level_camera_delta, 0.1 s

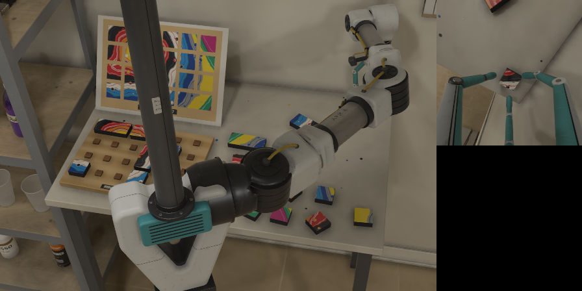R 395 1307 1499, 0 100 0, 23 0 97, 67, tips 0 -41 200, 34 20 199, -35 20 200. Base. Camera 1356, -4 70 71, 100 6 0

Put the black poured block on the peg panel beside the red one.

R500503503500500500501i500501500m500500500 B500500500
